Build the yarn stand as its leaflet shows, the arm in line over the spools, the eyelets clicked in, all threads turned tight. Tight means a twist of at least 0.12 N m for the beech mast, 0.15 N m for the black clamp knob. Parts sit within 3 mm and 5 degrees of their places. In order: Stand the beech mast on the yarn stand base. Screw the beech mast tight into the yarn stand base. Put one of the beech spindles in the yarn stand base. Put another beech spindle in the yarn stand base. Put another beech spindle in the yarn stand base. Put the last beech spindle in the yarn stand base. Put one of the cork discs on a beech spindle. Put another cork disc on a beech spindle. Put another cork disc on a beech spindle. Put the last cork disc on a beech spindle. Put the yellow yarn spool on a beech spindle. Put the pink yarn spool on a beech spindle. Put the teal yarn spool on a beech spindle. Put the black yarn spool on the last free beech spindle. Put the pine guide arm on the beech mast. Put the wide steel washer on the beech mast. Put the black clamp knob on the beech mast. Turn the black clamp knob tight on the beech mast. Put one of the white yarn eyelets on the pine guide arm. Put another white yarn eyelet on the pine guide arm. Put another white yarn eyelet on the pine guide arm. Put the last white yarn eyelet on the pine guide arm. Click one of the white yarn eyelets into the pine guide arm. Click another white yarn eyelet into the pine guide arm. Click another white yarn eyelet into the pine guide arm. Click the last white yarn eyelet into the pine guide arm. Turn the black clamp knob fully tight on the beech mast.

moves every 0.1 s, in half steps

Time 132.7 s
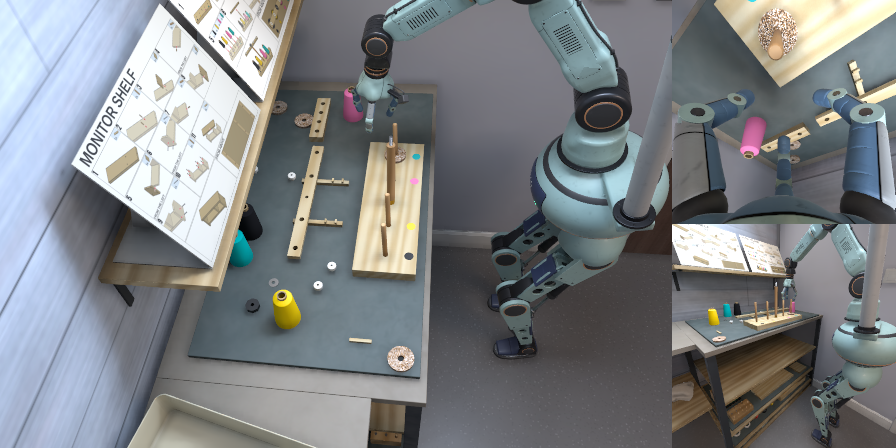C553 R506766537492600506405495468074t500455647i539522647m461523647e585658516

R441522545514466509500
R442522543514466509500
R442524543514466509500
R444522542516468508500
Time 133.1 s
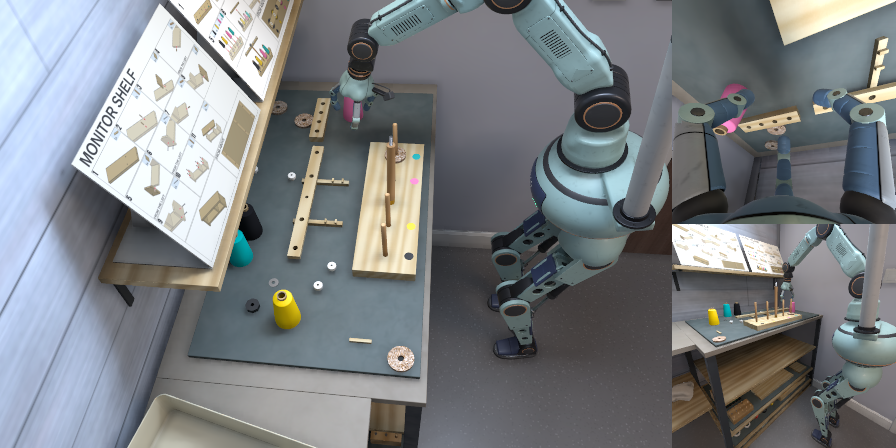C553 R492771547484598513418494444074t500455647i539522647m461523647e577665520

R444522542516468508500
R444522542516468508500
R443522546519468507500
R443520544520468505500
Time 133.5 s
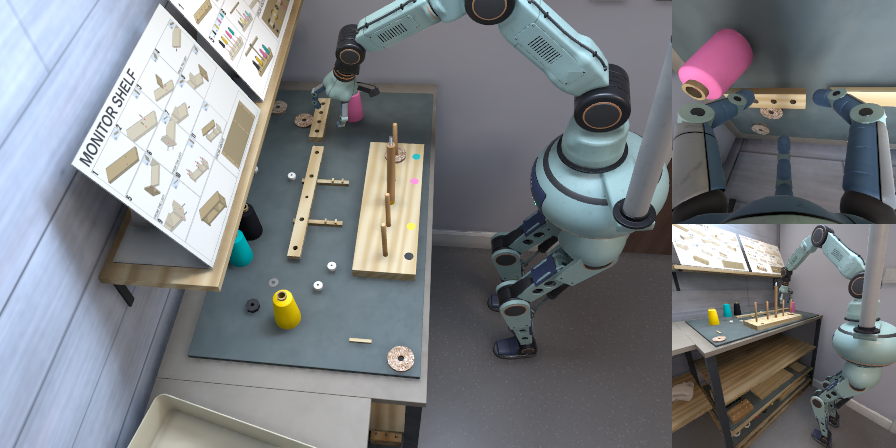C553 R479775556475595520434499425074t500455647i539522647m461523647e570673523

R444520542518468504500
R443520544518468504500
R443520544520470505500
R443520544521470503500
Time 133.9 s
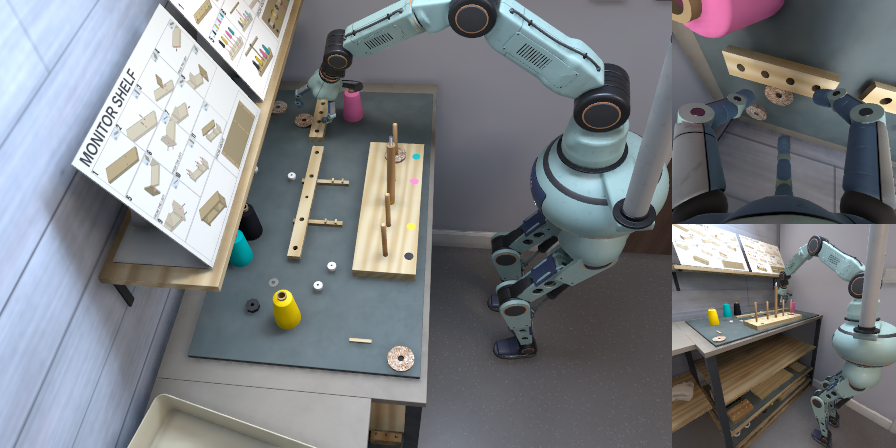C553 R467780566468591526454509412074t500455647i539522647m461523647e563683527

R441520545521468503500
R443520544521470503500
R444520542521472501500
R455518534517478502500
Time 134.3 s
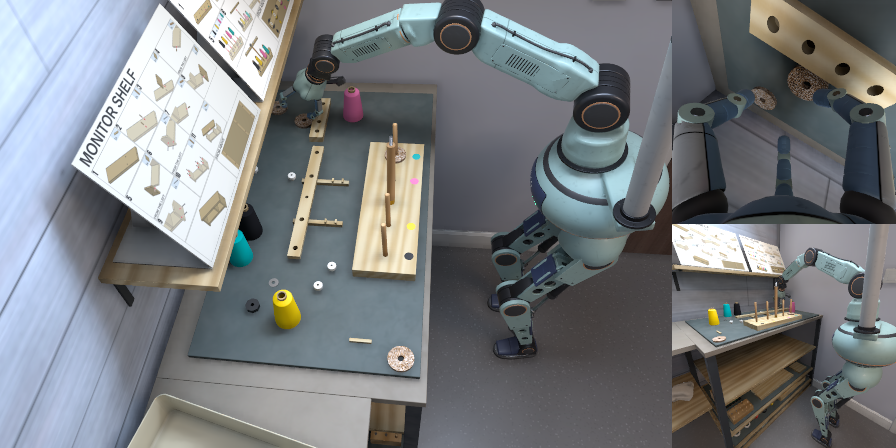C553 R455783575461587531473521406074t500455647i539522647m461523647e556696531

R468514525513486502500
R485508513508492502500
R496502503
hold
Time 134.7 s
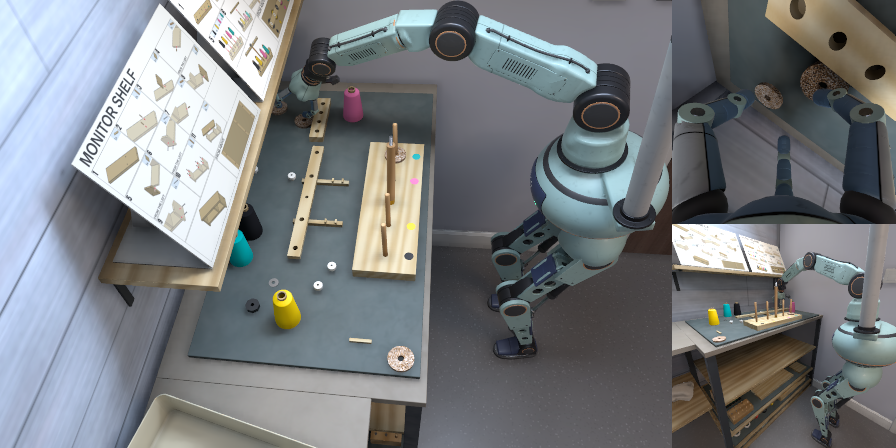C553 R451785578458585533480527406074t500455647i539522647m461523647e554701532

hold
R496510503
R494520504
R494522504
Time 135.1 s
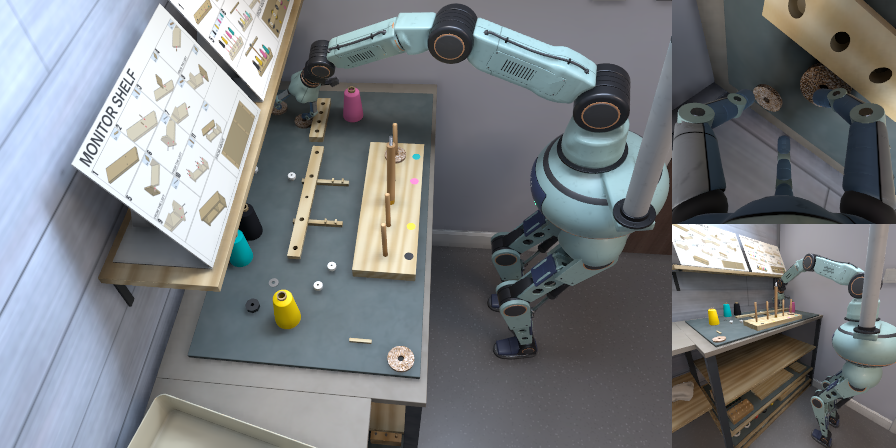C553 R450788578458585533479527406074t500455647i539522647m461523647e554703532

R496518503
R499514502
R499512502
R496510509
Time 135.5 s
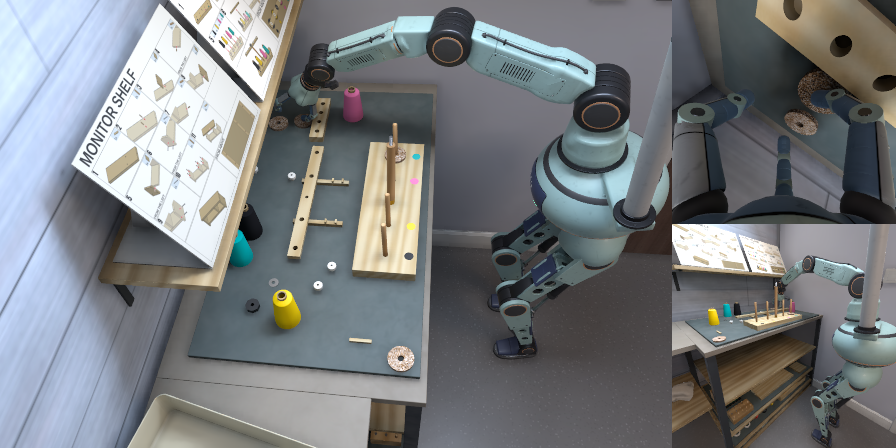C553 R450790579458585533479527406072t500455647i537521646m461523647e553706533

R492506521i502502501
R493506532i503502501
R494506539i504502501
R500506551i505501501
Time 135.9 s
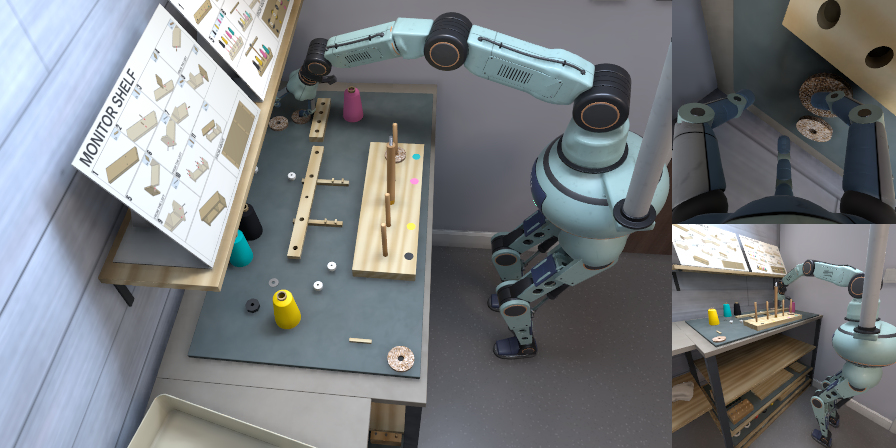C553 R448790586458585533479526406072t500455647i535522646m461523647e552711536

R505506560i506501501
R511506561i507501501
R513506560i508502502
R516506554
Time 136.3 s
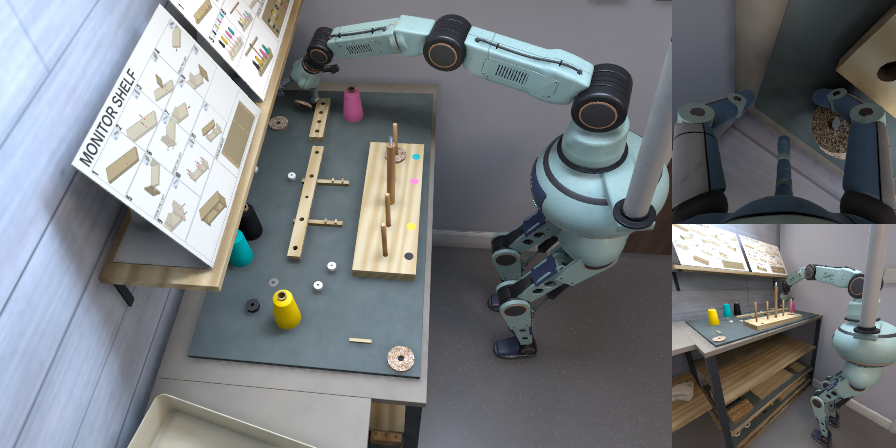C553 R451791599459585533479526406076t500455647i541523647m461523647e553716543

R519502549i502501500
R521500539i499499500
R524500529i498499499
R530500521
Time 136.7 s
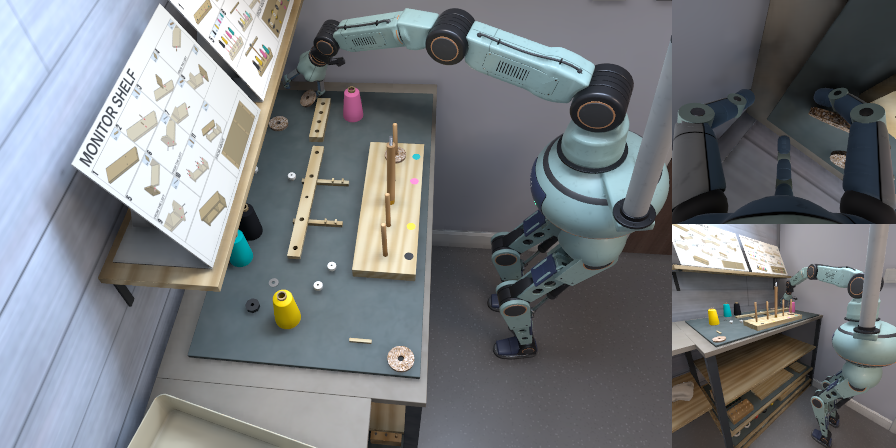C553 R456791607458585533479526406075t500455647i540523647m461523647e556715547

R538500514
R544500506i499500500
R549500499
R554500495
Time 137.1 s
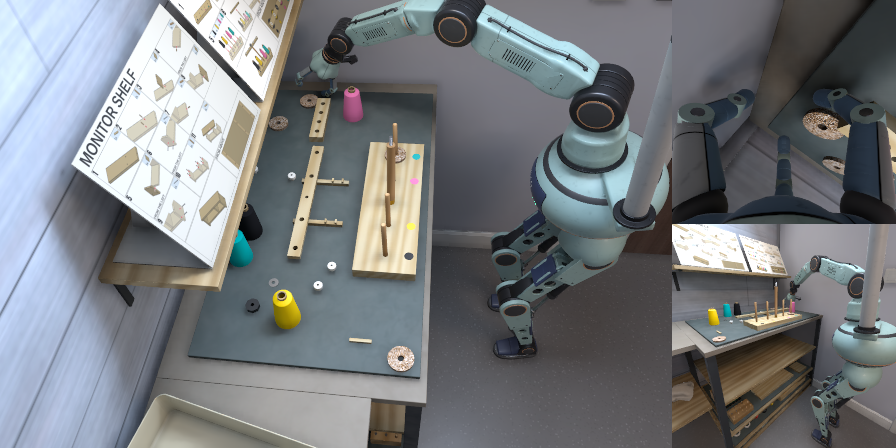C553 R466791608458584533479527406075t500455647i539523647m461523647e560703547

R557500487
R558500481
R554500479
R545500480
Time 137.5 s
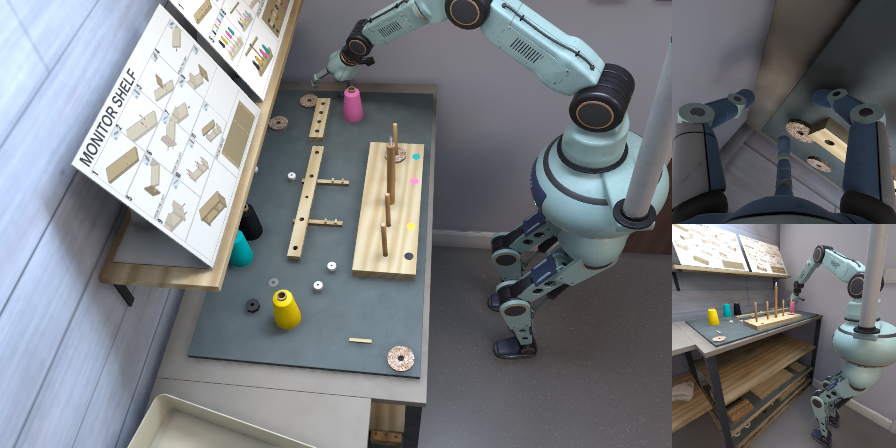C553 R477791604458584533479527406074t500455647i539523647m461523647e565690545

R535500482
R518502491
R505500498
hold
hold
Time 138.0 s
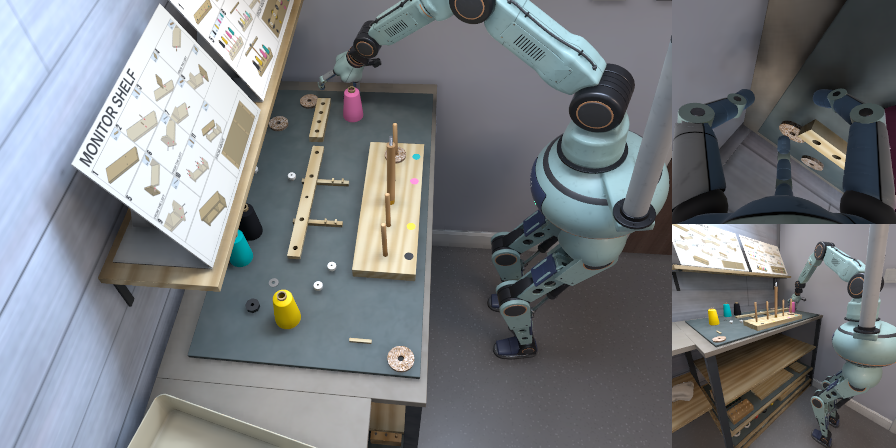C553 R482791602458585533479527406074t500455647i539523647m461523647e567686544

R500490500t500503500i497498500m503498500
R501482498499498497500t500506499i492495499m508496499
R502486496499494493500t500502500i497498500m503498500
R504494495497490488500t500499500i502501500m499501500
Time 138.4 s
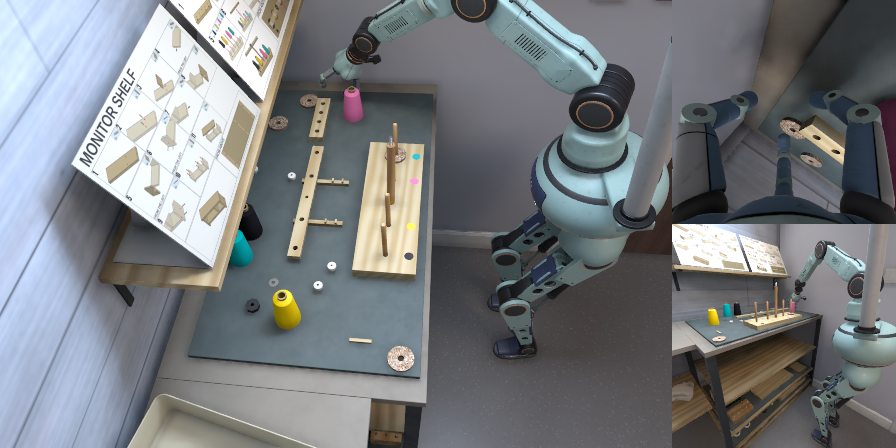C553 R482788602460586532482527405064t500459646i534520646m466520646e568685544

R505498494496484480500
R506498492494480475500
R506500492492476474500
R507502495492476474500
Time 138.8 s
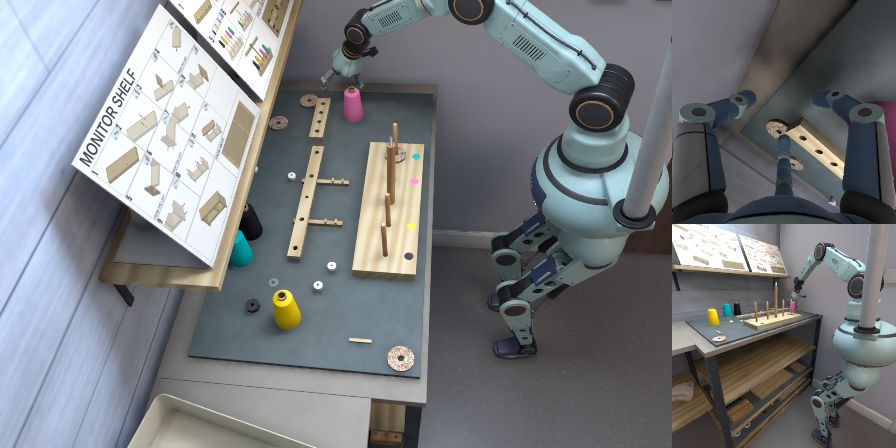C553 R484788600471593523500524403071t500456646i538522647m463522647e567688545

R507500495492474474500
R507502495492474476500
R507500495489474477500
R507500495489474477500
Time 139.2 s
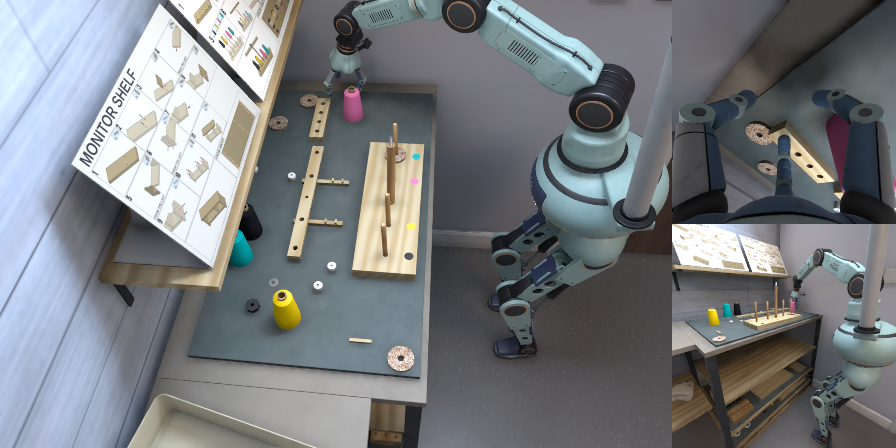C553 R486788598485598512524515404071t500456646i538522647m462522647e564695548

R507502495488474479500
R510504494487476481500
R509504495489480486500
R506504496491486491500
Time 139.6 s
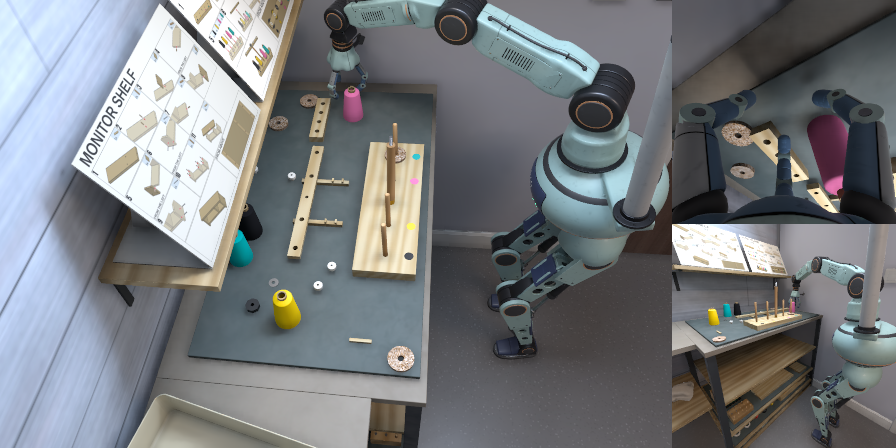C553 R488789597498600502542503409071t500456646i538522647m462522647e561705551

R504502497
hold
hold
hold
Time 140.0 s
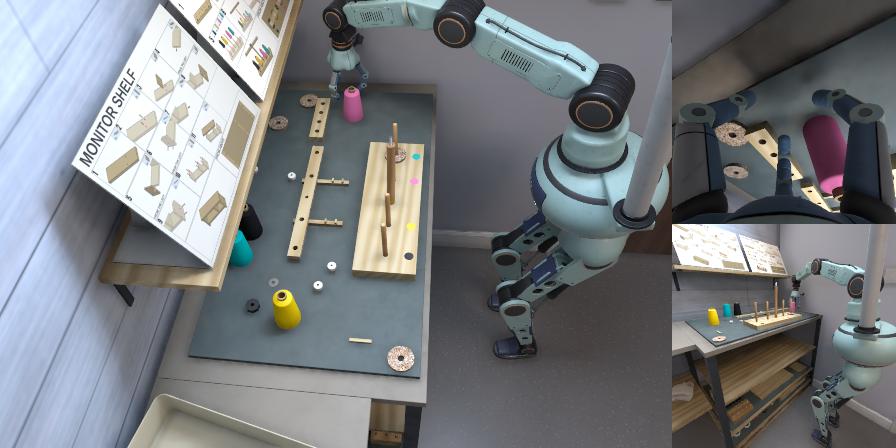C553 R488789596500600500544500410071t500456646i538522647m462522647e561707552

R487496500503506504500t500499500i501500500m499501500
R474492499505512509500
R467490500506518514500
R462488500510524520500m499500500
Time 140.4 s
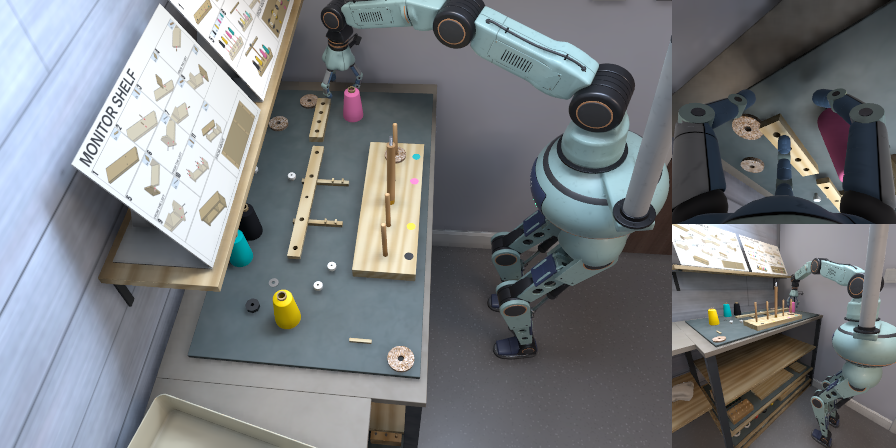C553 R482788597492600505534507406073t500456646i539522646m462523647e560706551

R456488503511526523500
R453488506511526523500
R446492510510526525500
R443492513510524525500
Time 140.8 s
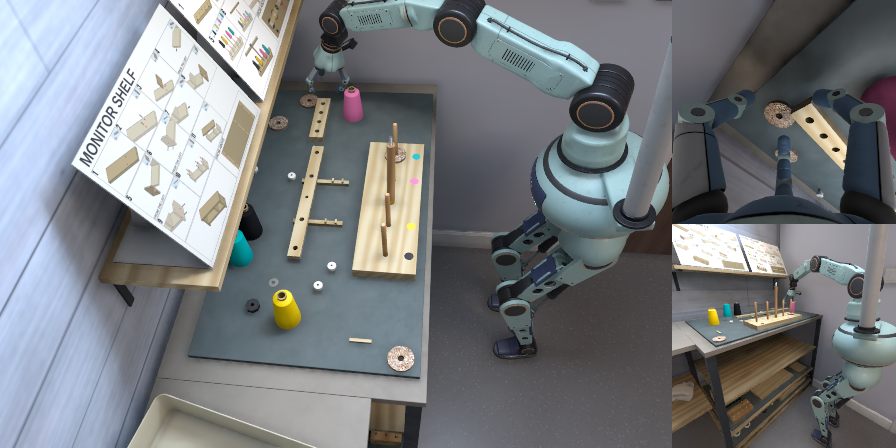C553 R473785598478597514515518403073t500456646i539522646m461522647e560704548

R440494513511524528500
R438496513511526528500
R440498509509526527500
R445502504507522523500
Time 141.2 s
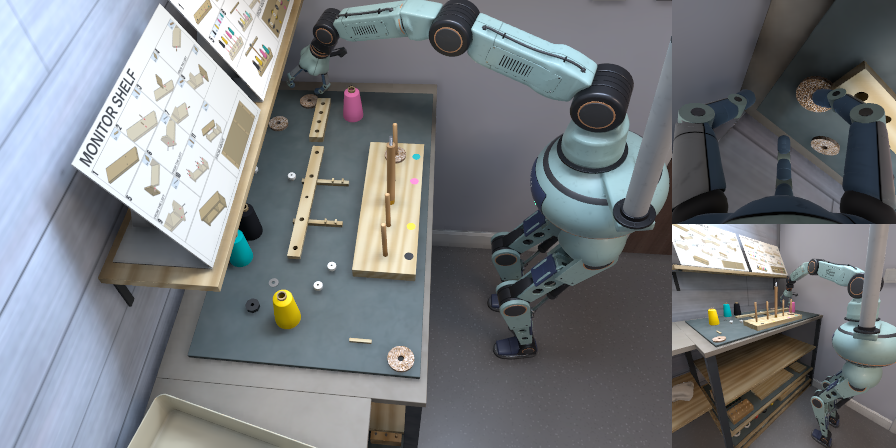C553 R457784601462588528489526404073t500455646i539522646m461522647e557708545

R461508499505518518500
R476510495503514512500
R489506495
hold
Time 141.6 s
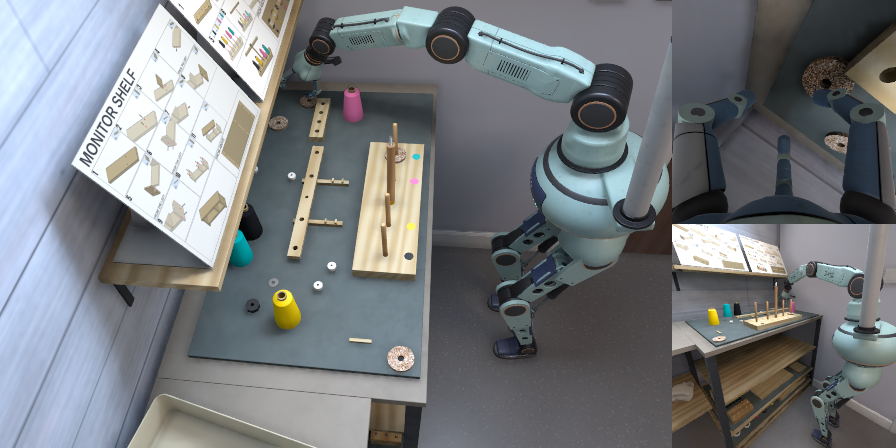C553 R452786600459585533479526406073t500455646i539522646m461522647e555712544

hold
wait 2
R503510499
R504520500
R502522501
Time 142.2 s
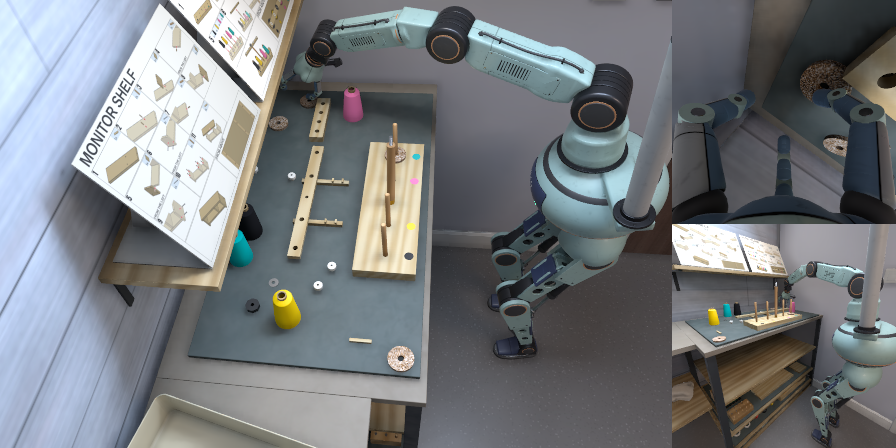C553 R453788600459585533480526406073t500455646i539522646m461522647e555712544

R502516501
R500514500
R500512500
hold
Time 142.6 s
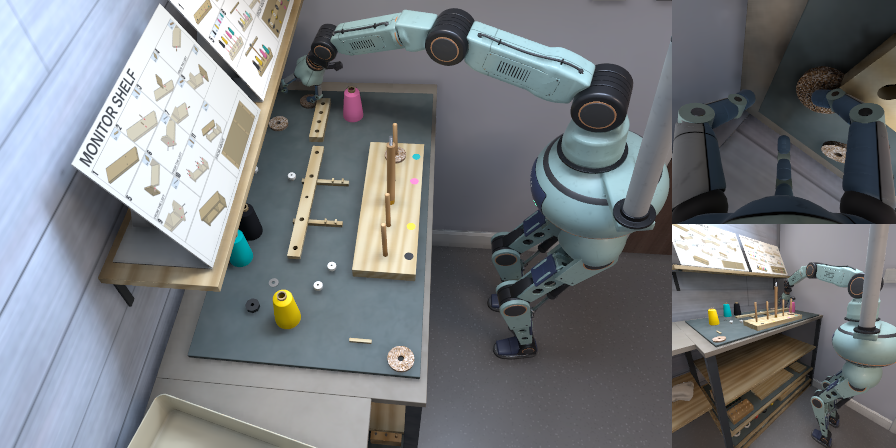C553 R453791600458585533480526406072t500455646i538521646m461522647e555714544

hold
Ri502502501
Ri503503501
R499506502
R491506509
R487506518i504503501
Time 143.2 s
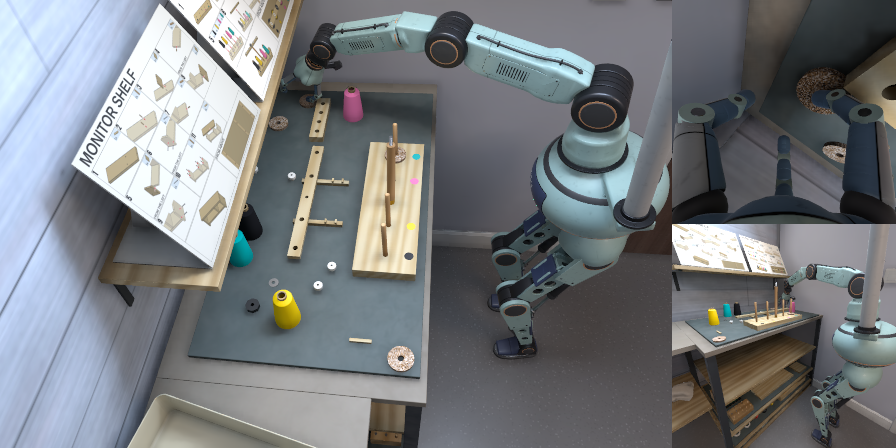C553 R453791601459585532480526406072t500455646i537522647m461522647e554716544

R495506524
R505508527
R517508528i505501500
R527508526
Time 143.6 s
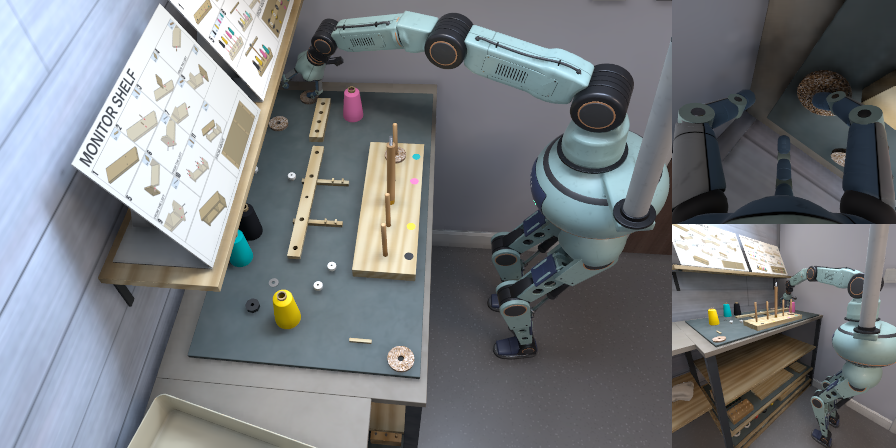C553 R454791607459585532480526406072t500455646i536524646m461522647e555718547

R533508518i507500500
R538506509i508500501
R539506501i509500501
R541506498i510500501
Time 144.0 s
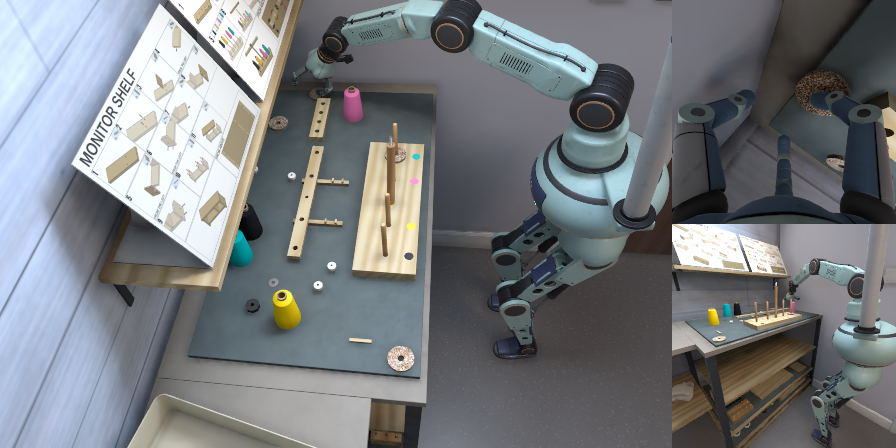C553 R461791608458585532479526406071t500455646i535522646m461522647e558708548

R540506495i511501501
R540506495i511502501
R540506495i511503501
R539506492i512504501
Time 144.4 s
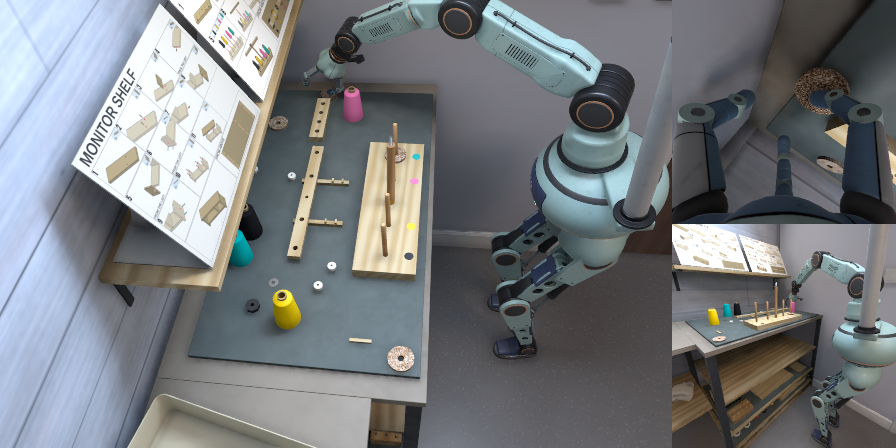C553 R470791607458585533479526406071t500455646i537520646m461522647e562698547

R539506488
R540508486i512505501
R536508484
R534508481i513506501
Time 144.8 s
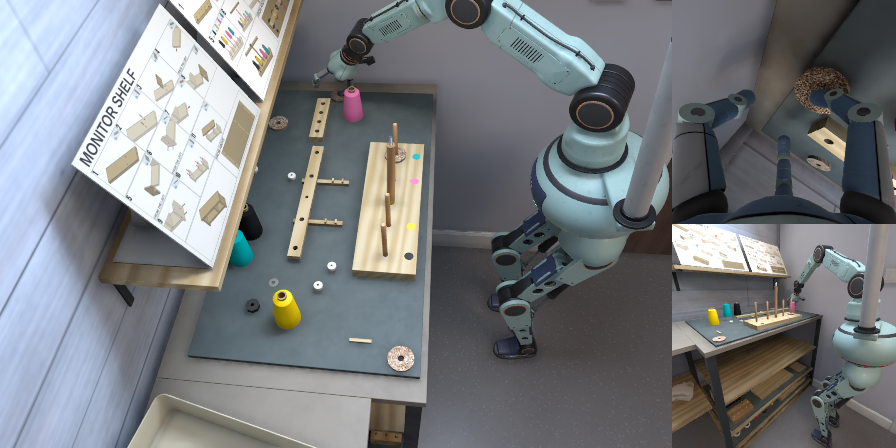C553 R478791604458585533479526406071t500455646i537520646m461522647e566690545

R531508477i513507501
R525508476
R514508485i513509500
Ri513509500
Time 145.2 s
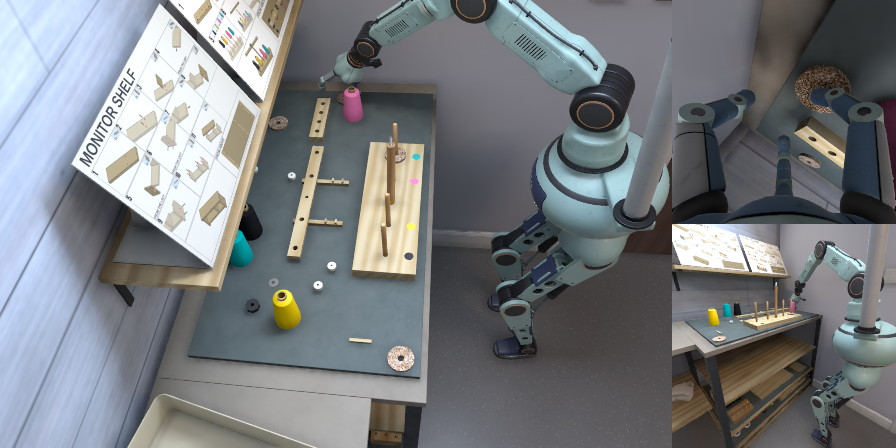C553 R482790600458585533480526406073t500455646i539520647m461522647e568685543

Ri513510500
R501510498
hold
R501508498t500501500i504505501m501499500
R501500498m501500500
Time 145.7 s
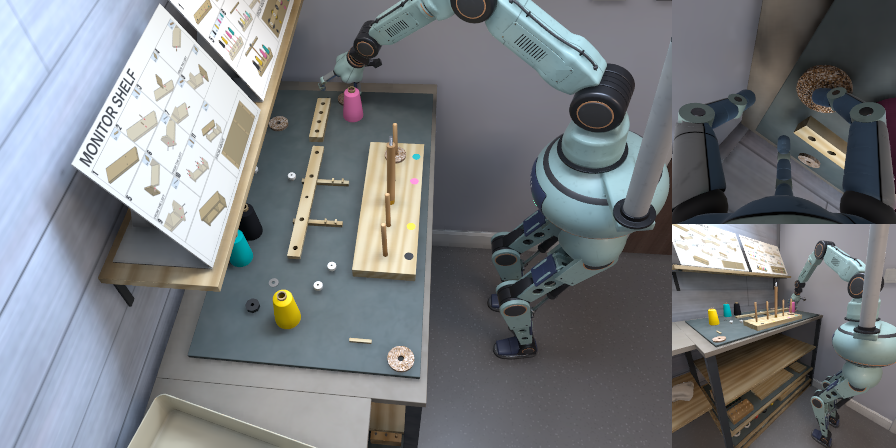C553 R482790600459585532480526406073t500456646i540521646m461522647e568685543

R503490499i503505501
R504490497500496496500
R504494495499490488500i499500500
R505498494496484480500i497497499
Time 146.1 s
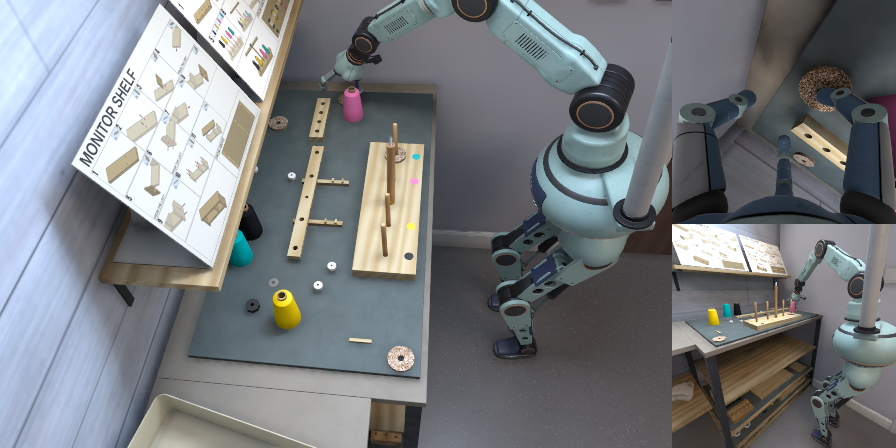C553 R483789599463588530487526405075t500456646i542525647m462522647e568684543

R507500495494480475500i496497499
R507500495495478473500
R507500495493476472500
R507500495492474476500i499499500
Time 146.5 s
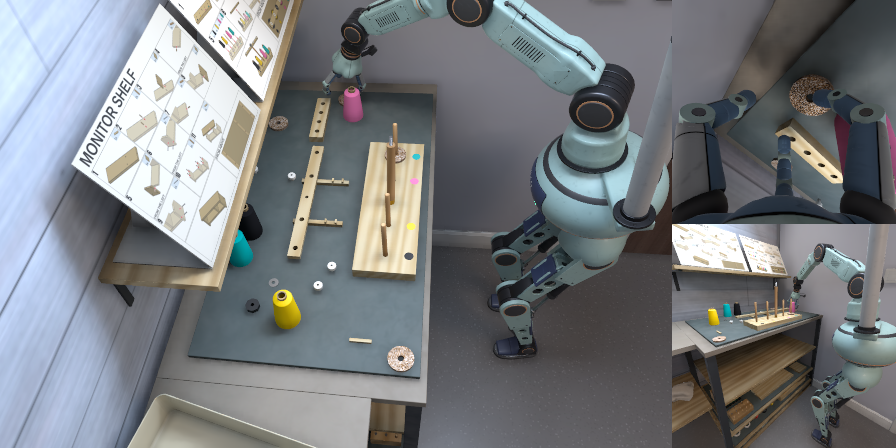C553 R485789598475594521506524403072t500456646i539523646m462522647e566688545

R509500495492474476500
R509500495489476477500
R507500495488474479500
R509500495487474481500
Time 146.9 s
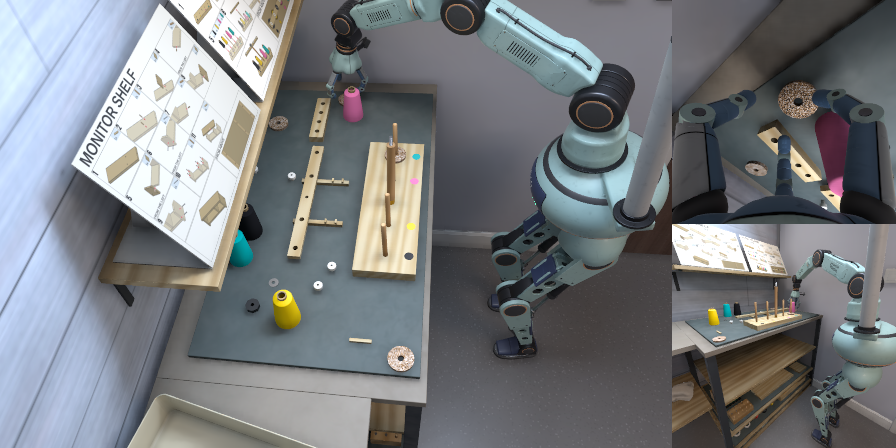C553 R487789596490599509531511406072t500456646i538522646m462522647e564696548

R509502495487476481500
R509504495487480485500
R506506496491486491500
R504504497495492496500
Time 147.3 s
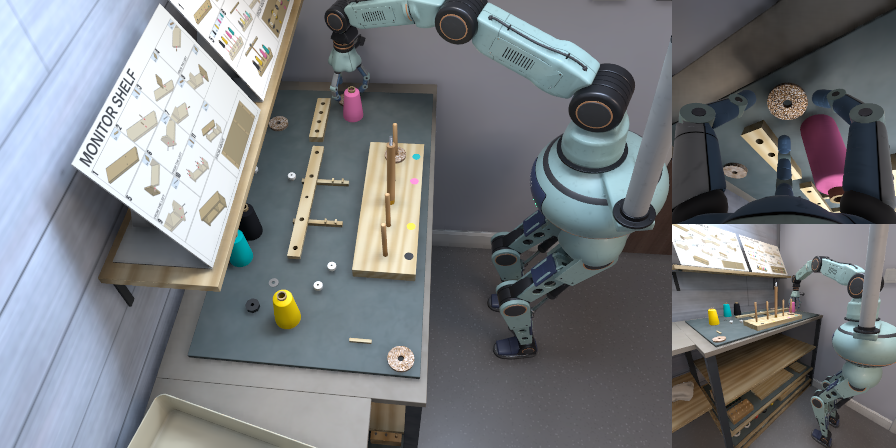C553 R489790595499600500544501410072t500456646i538522646m462522647e561704551

R501500498
hold
hold
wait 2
R502510496
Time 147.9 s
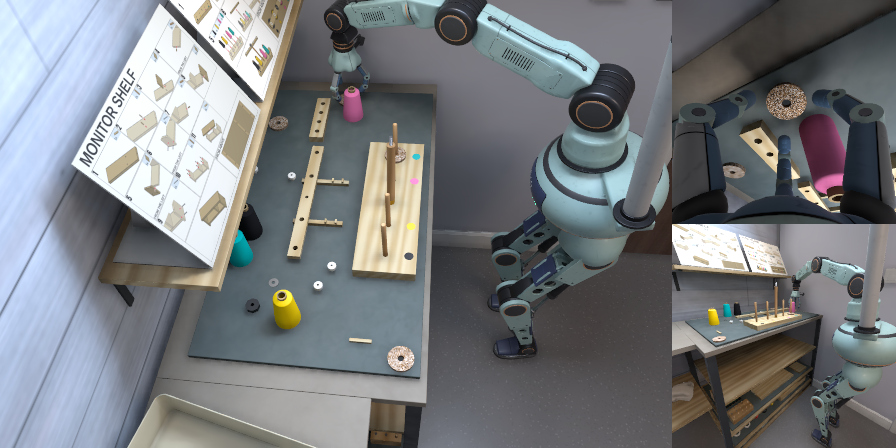C553 R489790595500600500545500411072t500456646i538522646m462522647e561705551

R503522495
R500524496
R501522498
R500520500
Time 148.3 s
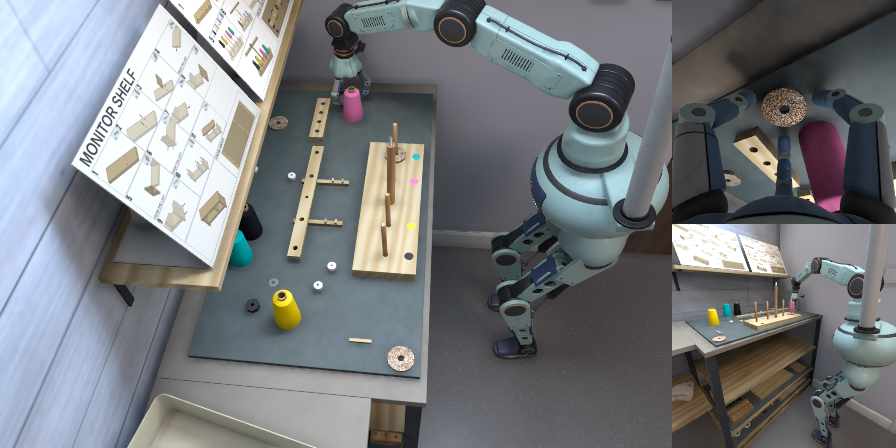C553 R490794594500600500545500411072t500456646i538522646m462522647e561706551

R500516500
hold
R500502500
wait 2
Rt500506500i495497500m505497500
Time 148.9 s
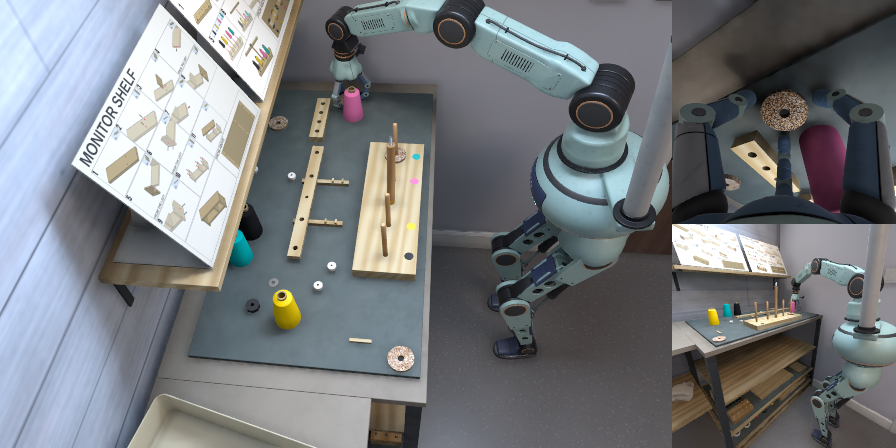C553 R490796594500600500545500411072t500456646i538522646m462522647e560707551

Rt500512500i490494500m510494500
Rt500512500i490494500m510494500
Rt500512500i490494500m510494500
Rt500510500i490494500m510494500
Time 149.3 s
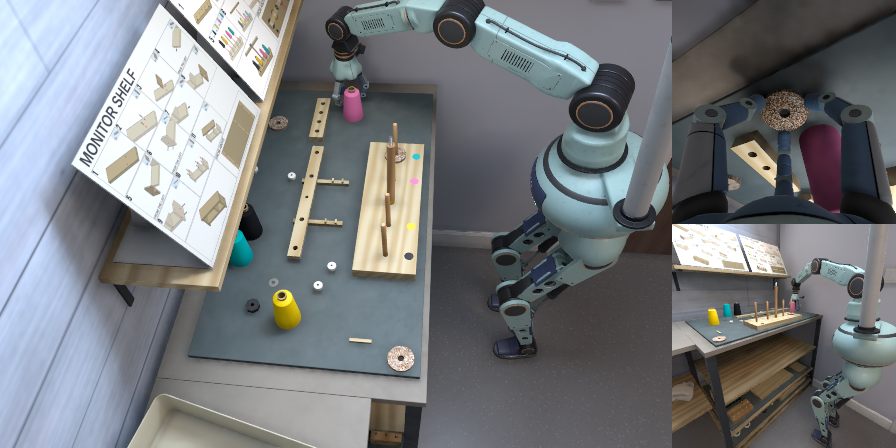C553 R490796594500600500545500411052t500468647i530517647m470517647e560707551

Rt500505498i493496497m507496497
R500500500t500503498i493496497m506496497
R500492500t500506498i490494497m510494497
R500472500t500507499i491495498m509495498
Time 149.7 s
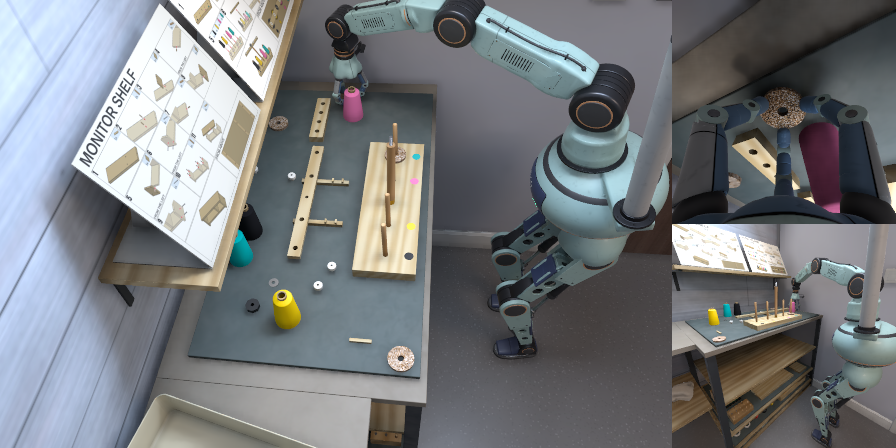C553 R490795594500600500545500411042t500472646i525514646m474514646e561706551

R501440498t500508498i490495497m510494497
R503418495500502500500t500509497i490494496m511494496
R507404486502504501500t500510497i489493496m513493495
R511404472502506501500t500511496i488492495m514493494
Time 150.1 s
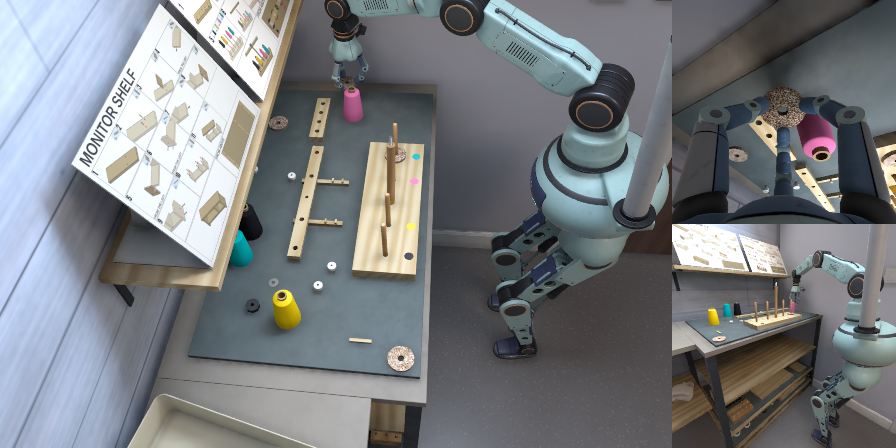C553 R491776592499600501543501410040t500472646i524515646m475514647e563697548

R515414450502508501500
R520432430499512502500t500512496i486491494m516492494
R523446416499516502500t500513495i485490493m517491493
R525462406497516501500t500514494i484490492m518490492
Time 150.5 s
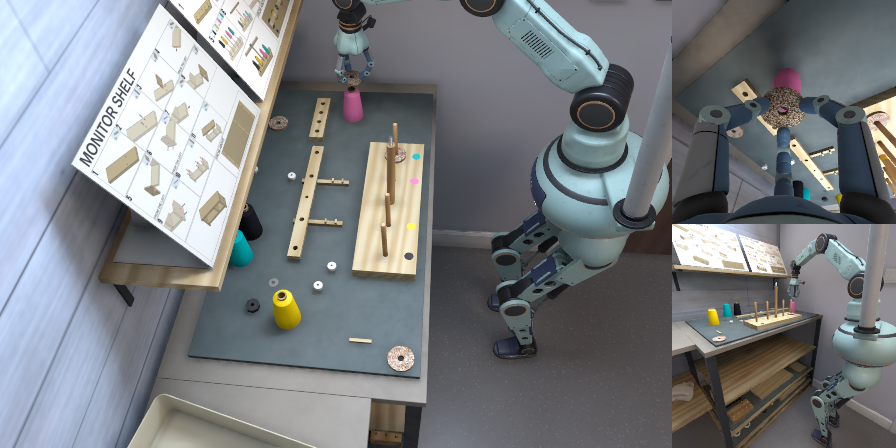C553 R494763578497600501535502406040t500473646i524515646m475514647e571678538

R524472403497516501500t500515494i483489492m519490491
R525478401497518501500t500516494i482488491m520489491
R523484400496516500500i481488491m521488490
R523486400496516500500t500517493i480487490m522488489
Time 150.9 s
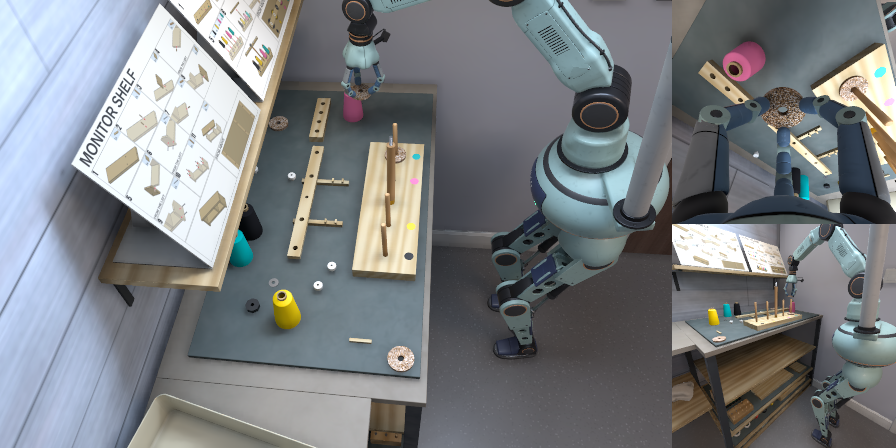C553 R501757554496600500521501402040t500473646i524515646m475514647e579665526

R523488398496516500500t500518493i479487490m523487489
R523488398496516498500
R522490399496516498500
R522490399496516498500
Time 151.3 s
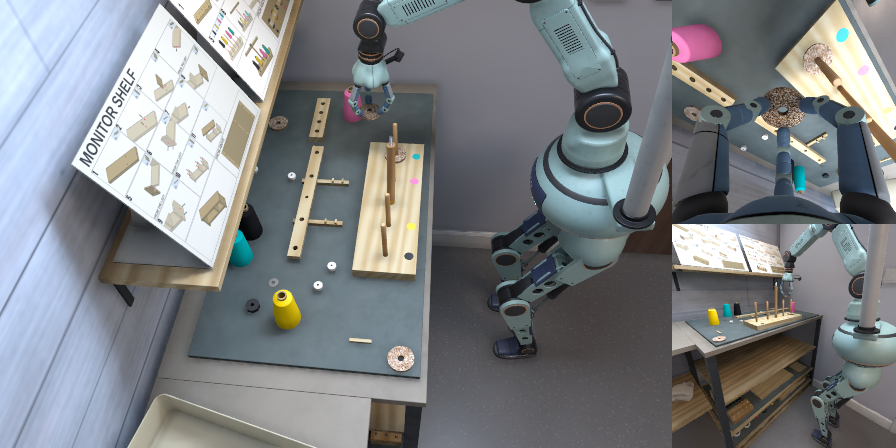C553 R505755534496600499510499401040t500473646i524515647m475514647e586658517

R522492399497514496500
R520492399497514496500
R518492398499514497500
R516492406500512496500
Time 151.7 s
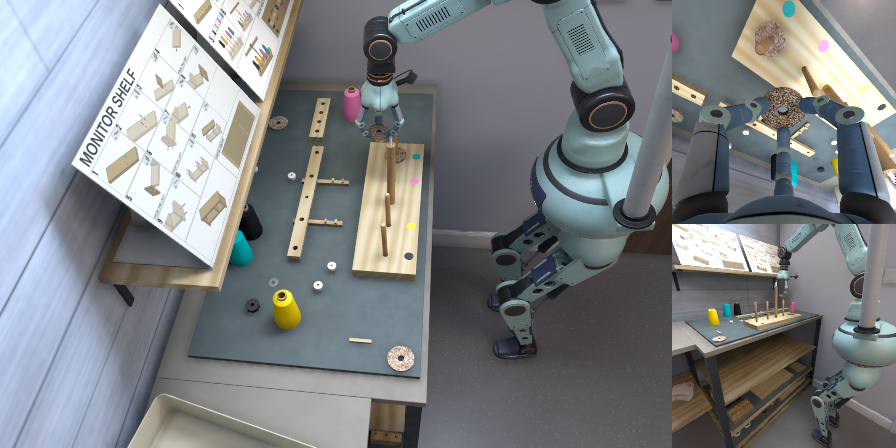C553 R511753509498600499498499400040t500473646i524515647m475514647e591654509

R513496426500508496500
R509500449500506496500
R505500476
hold
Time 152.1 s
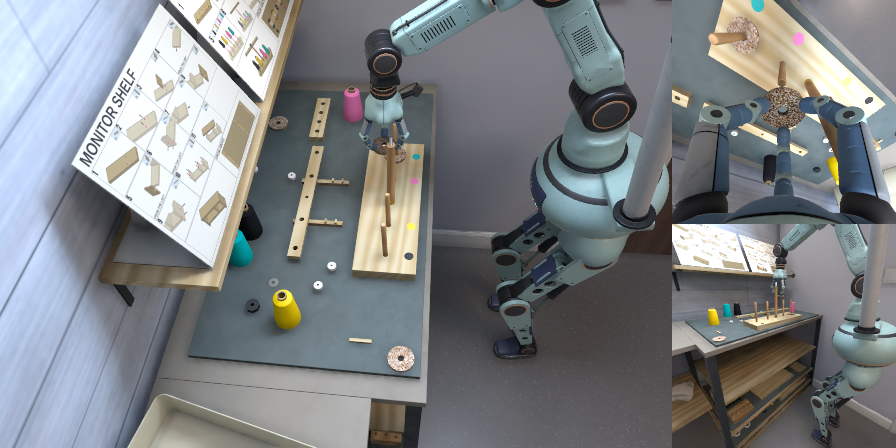C553 R513753499501600500494500400040t500473646i524515647m475514647e592654505

hold
hold
R515510510
R532520517
